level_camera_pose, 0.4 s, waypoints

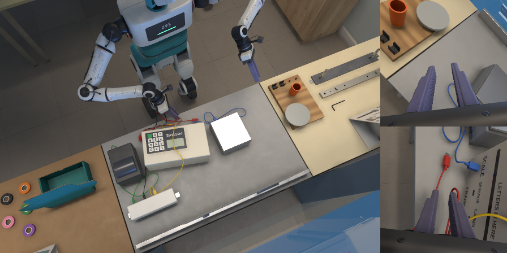R -94 1379 560, 47 87 -18, 23 -31 -92, 20. L 334 1244 723, 44 72 -53, -27 -46 -85, 30. Base. Camera 1458, -1 94 34, 100 1 0
R476845390547587482523469408020 L583811431544572447473454415030 B500500500

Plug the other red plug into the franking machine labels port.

R496847394553583481534459415020 L583811430543572446473454416030
